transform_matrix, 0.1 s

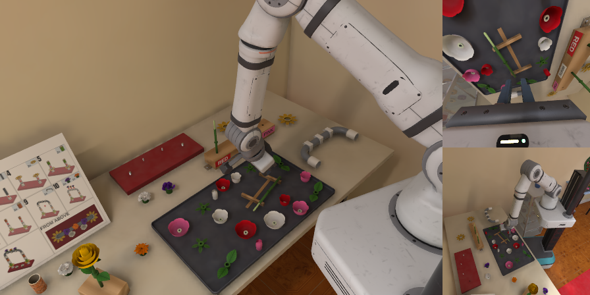R 484 146 834, 25 -39 -89, 95 27 15, 19. Base. Camera -202 500 1553, 73 -24 -63, -36 -93 -6
matrix: -0.178 0.951 0.252 0.484 0.882 0.268 -0.389 0.146 -0.437 0.153 -0.886 0.834; gripper: 0.019
base: 0.000 0.000 0.000

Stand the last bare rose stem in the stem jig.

matrix: -0.293 0.914 0.282 0.470 0.795 0.397 -0.460 0.150 -0.532 0.089 -0.842 0.823
